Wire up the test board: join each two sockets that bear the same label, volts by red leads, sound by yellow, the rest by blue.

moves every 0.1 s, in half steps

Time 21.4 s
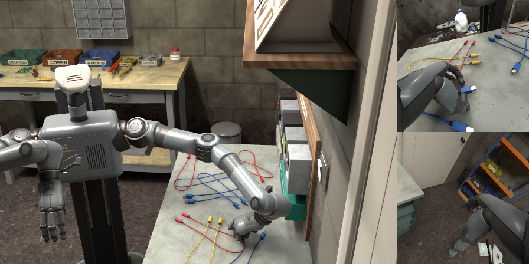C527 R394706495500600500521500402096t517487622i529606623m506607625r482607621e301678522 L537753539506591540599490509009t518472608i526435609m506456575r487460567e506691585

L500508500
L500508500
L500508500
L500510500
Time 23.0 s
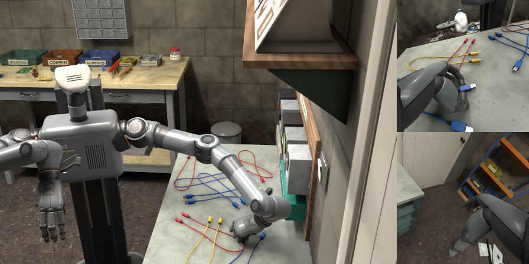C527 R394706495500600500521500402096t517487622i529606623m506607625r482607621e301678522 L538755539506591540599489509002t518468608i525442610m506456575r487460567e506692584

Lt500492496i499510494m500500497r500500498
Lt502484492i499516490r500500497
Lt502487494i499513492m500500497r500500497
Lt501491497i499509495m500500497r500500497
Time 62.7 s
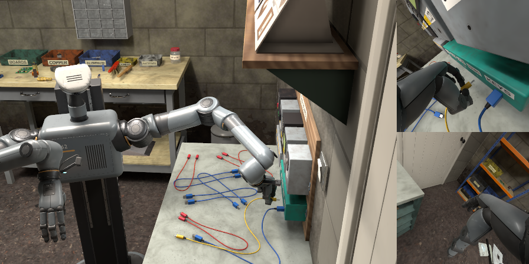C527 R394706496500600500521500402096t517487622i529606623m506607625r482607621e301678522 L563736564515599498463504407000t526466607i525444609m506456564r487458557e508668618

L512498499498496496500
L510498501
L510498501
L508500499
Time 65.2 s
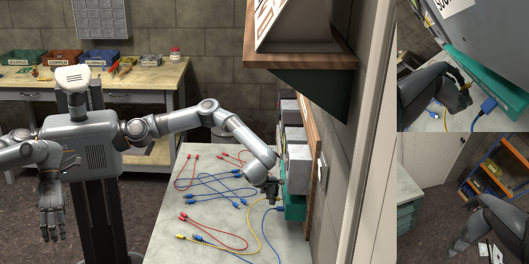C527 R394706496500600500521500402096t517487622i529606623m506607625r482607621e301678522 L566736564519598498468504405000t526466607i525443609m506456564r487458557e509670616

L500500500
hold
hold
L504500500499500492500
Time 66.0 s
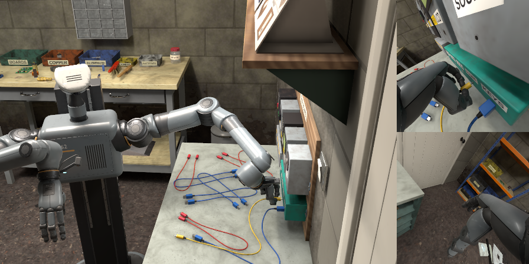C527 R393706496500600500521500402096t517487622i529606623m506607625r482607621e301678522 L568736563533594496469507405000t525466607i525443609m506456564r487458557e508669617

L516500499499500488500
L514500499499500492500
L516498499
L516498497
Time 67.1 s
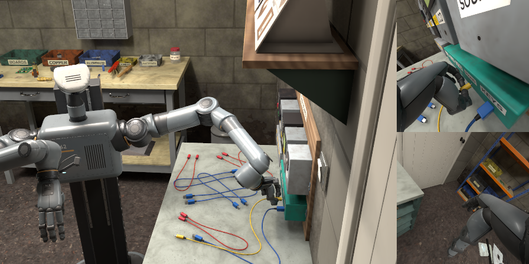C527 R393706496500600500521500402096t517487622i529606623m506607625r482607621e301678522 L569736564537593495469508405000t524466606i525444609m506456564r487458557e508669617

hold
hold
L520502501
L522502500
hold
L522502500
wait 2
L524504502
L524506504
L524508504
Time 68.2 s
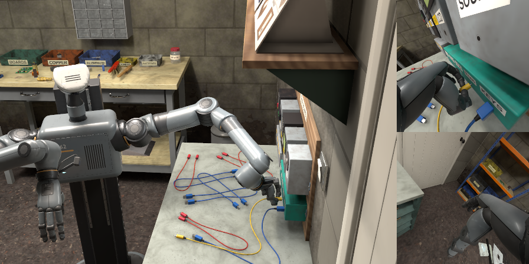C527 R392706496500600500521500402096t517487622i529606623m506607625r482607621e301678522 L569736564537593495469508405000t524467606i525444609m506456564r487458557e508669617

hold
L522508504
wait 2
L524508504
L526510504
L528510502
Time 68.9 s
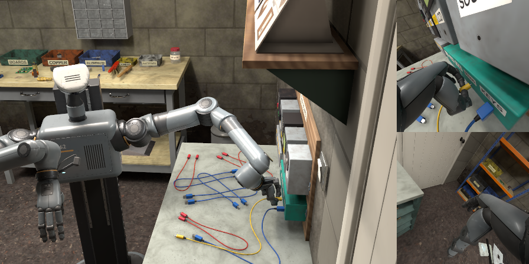C527 R392706496501600500521500402096t517487622i529606623m506607625r482607621e301678522 L569736564537593495469508405001t524467606i525444608m506456564r487458557e508669617

hold
hold
L516506501t503486495i499513492
L506502500t501495499i500505498
L502502500t500501500i500500499
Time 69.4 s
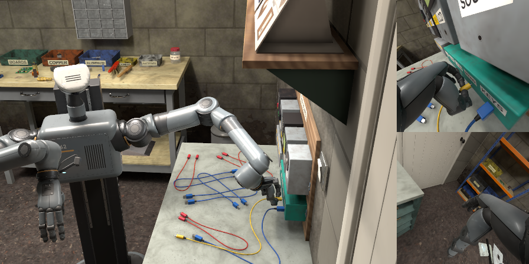C527 R393706496500600500521500402096t517487622i529606623m506607625r482607621e301678522 L569736564538592495469508405001t524467606i525444609m506456564r487458557e508669618

L500502500500498502500t500501500i500499500
L494502500498492502500t500501500i500498500
L490502499496486502500
L484502497494484502500
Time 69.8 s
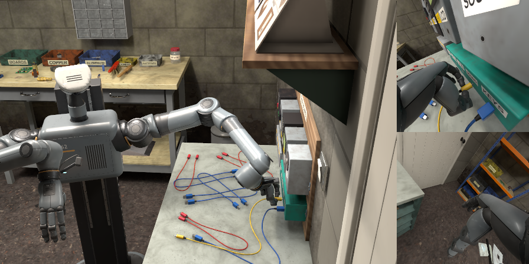C527 R394706495500600500521500402096t517487622i529606623m506607625r482607621e301678522 L568736564537593496474506404004t524470606i525442609m506456564r487458557e508669617

L482500497492484501500
L482498497492482501500t499500499
R498500500 L484498499494484500500t500499499
L490500499498490500500t497499501i500497500m500500504r500501503
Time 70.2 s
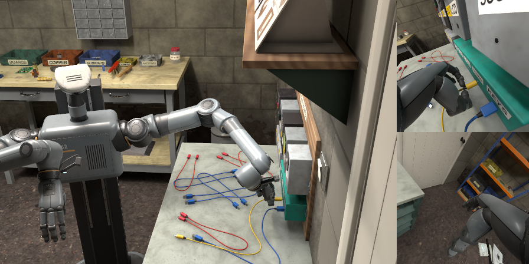C527 R394706496500600500521500402096t517487622i529606623m506607625r482607621e301678522 L564736563537593495486500401004t524470605i525442609m506456564r487458557e509670616

L498500500t496498501m500500506r500501505
L502500502t495499501m500500506r500501505
Lt496500501m500500506r500501505
Lt498498501i500503500m500500506r500501505
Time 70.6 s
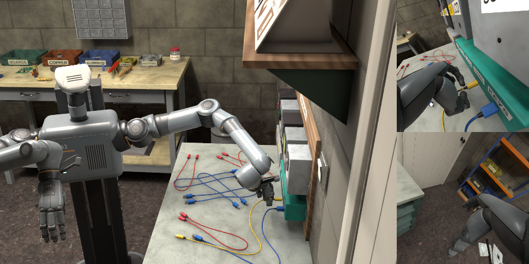C527 R394706495500600500521500402096t517487622i529606623m506607625r482607621e301678522 L564737563537593496488500401004t519469607i525439609m506456571r487459563e509670616

Lt499495501i500505500
hold
Lt499496500i499505500
Lt500497500i500505500
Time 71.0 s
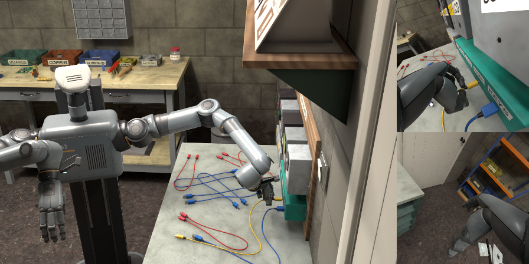C527 R393706495500600500521500402096t517487622i529606623m506607625r482607621e301678522 L564737563537593496488500401000t518464608i525444609m506456575r487460566e509670616

Lt500497500i500505500
Lt500496500i500499500
Lt500495499i500499499
Lt500495499
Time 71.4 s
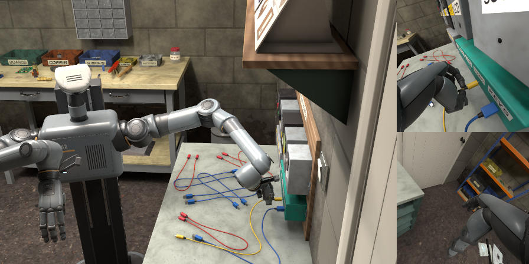C527 R393706495500600500521500402096t517487622i529606623m506607625r482607621e301678522 L564736563537593496488500401000t517462608i525445610m506456575r487460566e509670616

Lt500495499
Lt500495499
Lt500497498i500503498
Lt501492495i499509495m500500497r500500498
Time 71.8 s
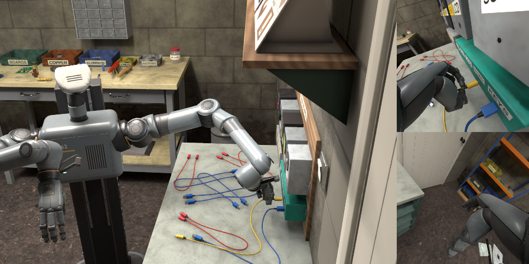C527 R393706495500600500521500402096t517487622i529606623m506607625r482607621e301678522 L564736563537593496488500401000t517459608i525444609m506456575r487460566e509670616

Lt501491494i499511494r500500497
Lm500500497
Lm500500497r500500497
L500498498m500500497r500500497
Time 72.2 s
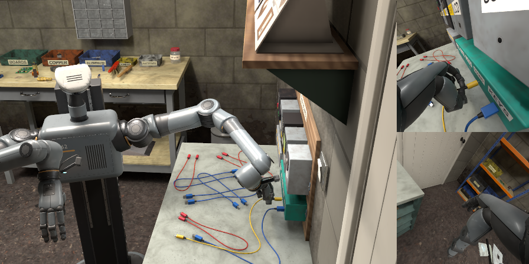C527 R394706496500600500521500402096t517487622i529606623m506607625r482607621e301678522 L564737563537593496488500401000t517458607i525446608m506456572r487460564e509670616

L502498498m500500497r500500497
Lm500500497r500500497
L506500500t502491495m500500497
L510500499t502489494i499511494m500500497r500499497
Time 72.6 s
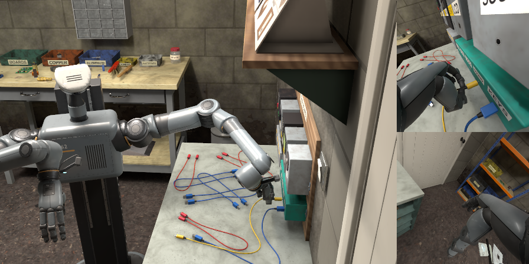C527 R393706496500600500521500402096t517487622i529606623m506607625r482607621e301678522 L564736563537593496488500401000t517458607i525446608m506456567r487460559e509670616

L514500499t503487492i499512492m500500497
L516500499t504485491i499513491
L518502499498500500500t505484490i499514490m500499498r500499499
L520504497t505483490i499516489
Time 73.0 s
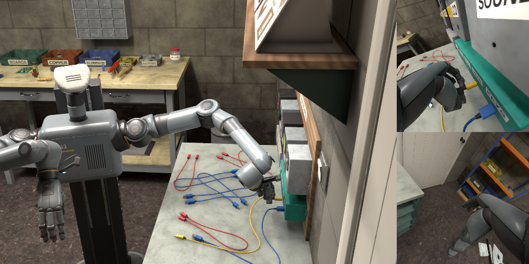C527 R393706496500600500521500402096t517487622i529606623m506607625r482607621e301678522 L565736563537593496488500401000t516456605i524448607m506456564r487459557e509671615

Lr500499499
Li499515490
L510502499
hold
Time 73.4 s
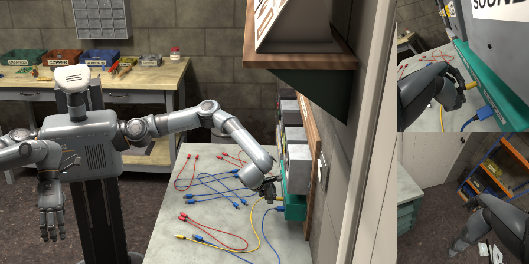C527 R393706496500600500521500402096t517487622i529606623m506607625r482607621e301678522 L566736563537593495488500401000t515455605i524448607m506455563r486458556e509671615

Lt505485491
L508500499t504493495i499508494m500501502r500500502
L504500500t502507501i500495500m500500506r500502506
L502500500t501517502i501486502m500502508r500501507
L500500500t501518503i501485503m500501508r500500507
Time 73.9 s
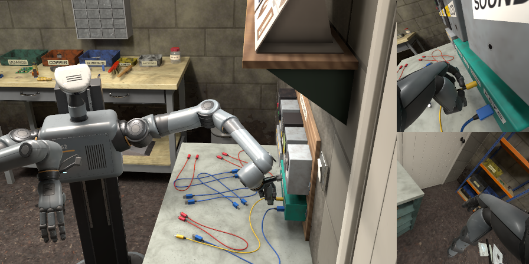C527 R393706495500600500521500402096t517487622i529606623m506607625r482607621e301678522 L566736563538593495488500401002t516466606i525439608m506457570r487459562e509670616

Lt502516503m500500506r500501505
Lt501506501i500497501
Lt501501500
Lt500498499
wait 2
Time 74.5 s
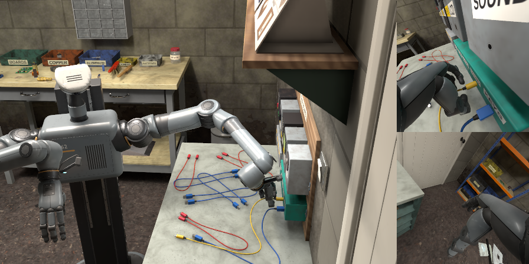C527 R393706495500600500521500402096t517487622i529606623m506607625r482607621e301678522 L566736563537593495488500401013t517475607i526433609m506456575r487460566e509670616

L480480505i500501499
L457460511500498502500t501497499i500504498m500500499r500500499
L434448521498494506500t500499500i500502500m500500501r500500501
L416450530497488512500t500498500i500502500m500501500r500499500
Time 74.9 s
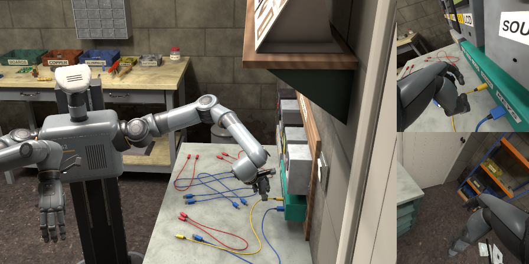C527 R394706495500600500521500402096t517487622i529606623m506607625r482607621e301678522 L558729565536593495490499401010t518473607i526436608m506456575r487460566e507665621

L405480535495478520500t500494498i499505498m500500498r500499498
L405514533492466525500t500500501i500501500m500500499r500499500
R502500500 L416532524490450527500t500500501i500498501m500500501r500500501
L427534515486440525500
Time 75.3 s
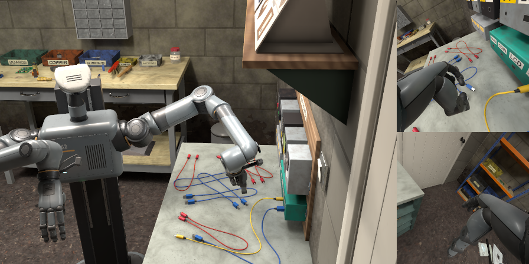C527 R393706496500600500521500402096t517487622i529606623m506607625r482607621e301678522 L537730572522598496515493401007t517471607i525437608m506456574r487459566e504660627

L433532505485434519500m500500501
L436528497487432513500
L436528491489430507500
L437530487490430503500
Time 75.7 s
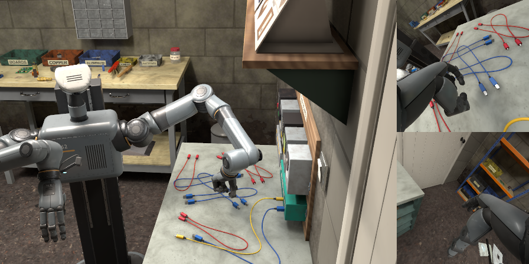C527 R394706496500600500521500402096t517487622i529606623m506607625r482607621e301678522 L523736572514599495561487422008t517471608i526436609m506457575r487459567e503659628

L437526483492430499500e493494516
L441520482496432498500e495498516
L451516482498442498500
L465512487500456498500
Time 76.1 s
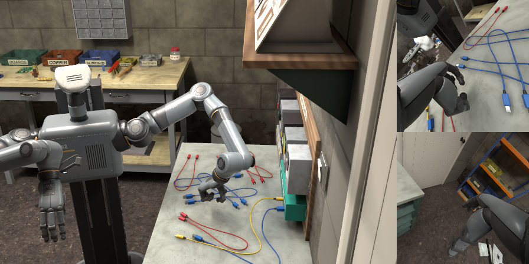C527 R394706496500600500521500402096t517487622i529606623m506607625r482607621e301678522 L511741569518598499590483460008t517471608i526436609m506457575r487459567e502658631

L480506493500476498500
hold
hold
hold
B500500504
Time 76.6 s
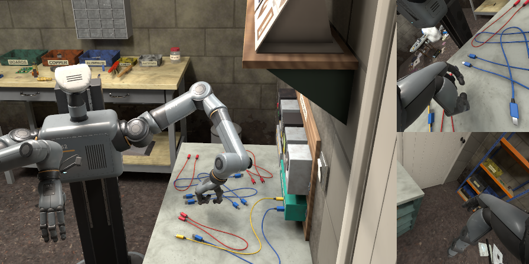C527 R394706496500600500521500402096t517487622i529606623m506607625r482607621e301678522 L508742568519598501594483469008t517471608i526436609m506457575r487459567e501658632

B500500515
B500500532
R504500502 L502500502 B500500548
L504500504 B500500560
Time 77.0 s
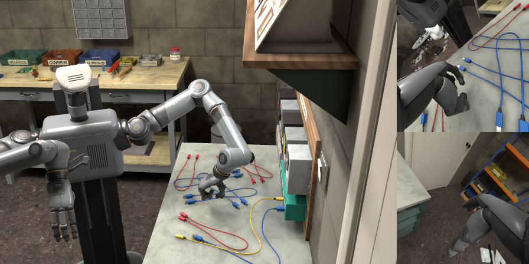C527 R404706497500600500529500404096t517487622i529606623m506607625r482607621e309678516 L512742579519598503596483477008t517471608i526436609m506457575r487459567e500658642

R504498502 B500500567
L500500502 B500500569
B500500568
B500500563
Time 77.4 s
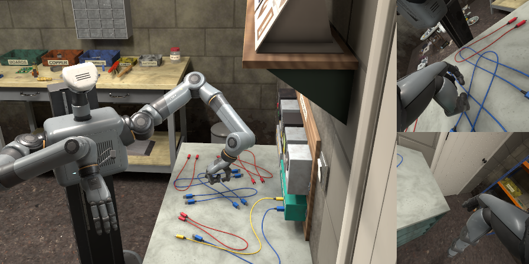C527 R429706505500600500548500412096t517487622i529606623m506607625r482607621e332678504 L518742607517598506598483497008t517471608i526436609m506457575r487459567e493657666

R500500500 B500500555
B500500542
R498500498 B500500526
B500500510
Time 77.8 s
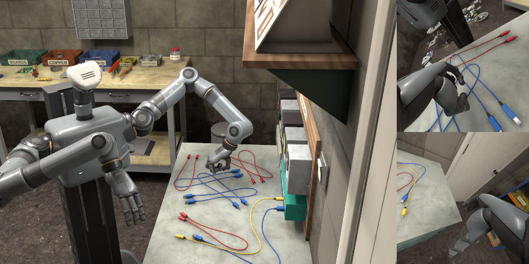C527 R444706513500600500559500419096t517487622i529606623m506607625r482607621e348678498 L519742626516598508598483510008t517471608i526436609m506457575r487459567e486657681

R494500496 L498498494500500500500
R496500498
hold
hold
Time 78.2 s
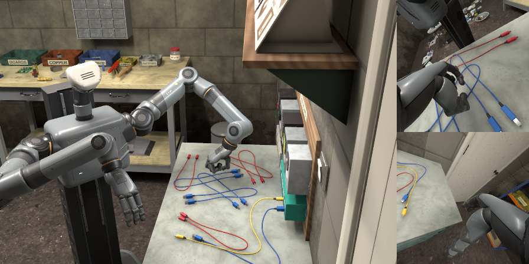C527 R444706512500600500559500419096t517487622i529606623m506607625r482607621e348678498 L519742625516598508598483510008t517471608i526436609m506457575r487459567e486658681

L500500502
hold
hold
L491502489502484500500
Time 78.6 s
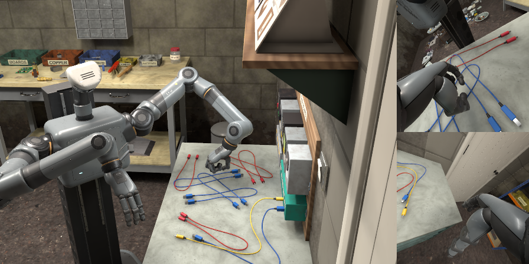C527 R444706512500600500559500419096t517487622i529606623m506607625r482607621e348678498 L518742625516598509598483512008t517471608i526436609m506457575r487459567e486658681

L480502476502466498500
L470502466504450498500
L465500457508436499500
L463500453508432501500
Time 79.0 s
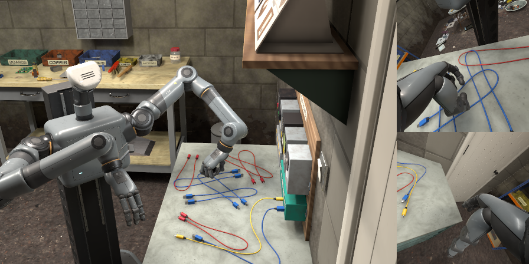C527 R444706512500600500559500419096t517487622i529606623m506607625r482607621e348678498 L512742617512597519585480549008t517471608i526436609m506457575r487459567e485656681

L465500451508432503500
L469500452510430505500
L471500452510430505500
L471498452508432507500
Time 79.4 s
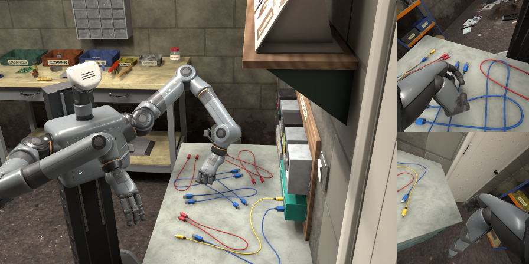C527 R444706512500600500559500419096t517487622i529606623m506607625r482607621e348678498 L504742607496596528550478584008t517471608i526436609m506457575r487459567e484655681

L473498452505432510500
L475496454505432512500
L477494454503432512500e496498504
L479490454503432512500
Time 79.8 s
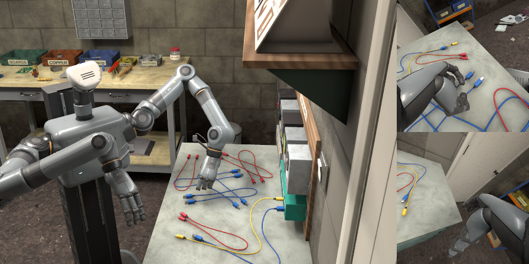C527 R444706512500600500559500419096t517487622i529606623m506607625r482607621e348678498 L498741597474594524505477597008t517471608i526436609m506457575r487459567e484654681

L479490454501432514500
L479498456499432514500
L481508461497438512500
L488532475497462508500
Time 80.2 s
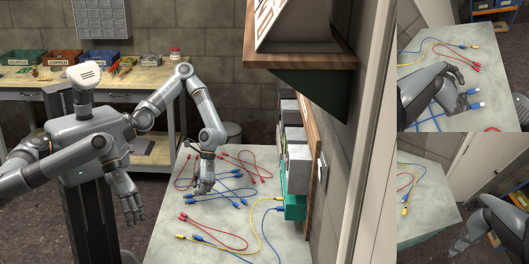C527 R444706512500600500559500419096t517487622i529606623m506607625r482607621e348678498 L493742587457590507463476590008t517471608i526436609m506457575r487459567e482652681

L497550492
L500536498
L502512500
hold
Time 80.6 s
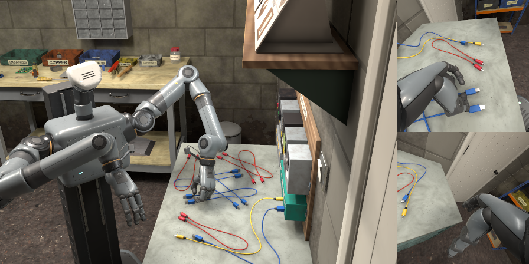C527 R444706512500600500559500419096t517487622i529606623m506607625r482607621e348678498 L493748587456590505461476589008t517471608i526436609m506457575r487459567e486655679

hold
L498500500500498500500
hold
L500502500500500500500
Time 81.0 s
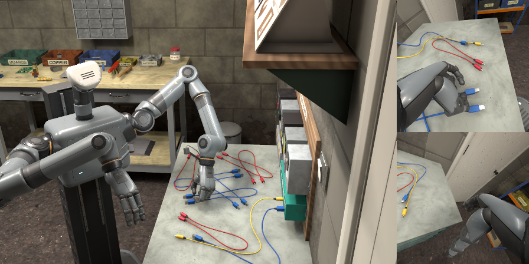C527 R444706512500600500559500419096t517487622i529606623m506607625r482607621e348678498 L493748587456590505460476589008t517471608i526436609m506457575r487459567e486655679

L496504500500502500500
L492508497
L492508497500502500500
L494508498
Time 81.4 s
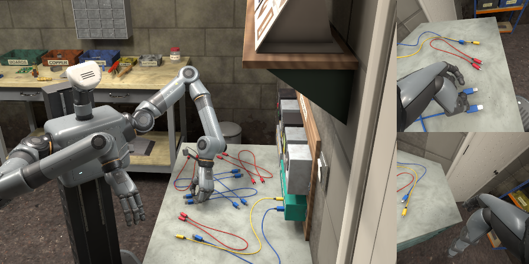C527 R444706512500600500559500419096t517487622i529606623m506607625r482607621e348678498 L492750586457590506462476589008t517471608i526436609m506457575r487459567e487656679

L494508498500502500500
L492508497
L494508498
L498510500
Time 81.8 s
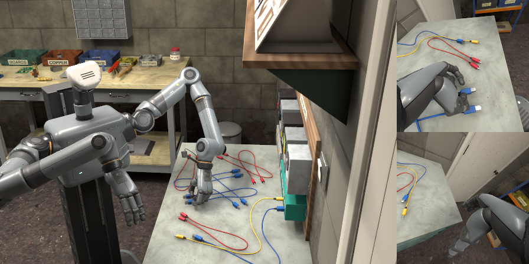C527 R444706512500600500559500419096t517487622i529606623m506607625r482607621e348678498 L491751586457590506462476589008t517471608i526436609m506457575r487459567e488657678

L500510500
L500510500
L500508500
L500508500
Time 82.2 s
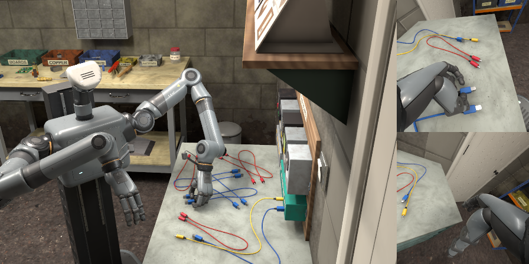C527 R444706512500600500559500419096t517487622i529606623m506607625r482607621e348678498 L491754586456590506462476589008t517471608i526436609m506457575r487459567e489658678

L500510500
L500510500
L498510500
L500500500
